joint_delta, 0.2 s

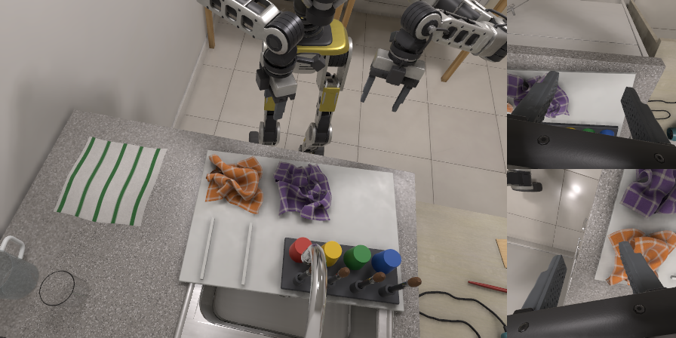R joints 125 36 -114 97 -63 86 -54, 446 -166 372, 0 -1 -100, 95 30 0, 60. L joints 86 38 -66 116 84 -102 55, 417 111 353, 24 -10 -97, 35 94 0, 72. Torso joints 445. Base. Camera 958 -235 1011, -46 3 -89, 0 100 3

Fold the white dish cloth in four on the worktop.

R500501500499500501499500 L500499500500499500501500 B499500439
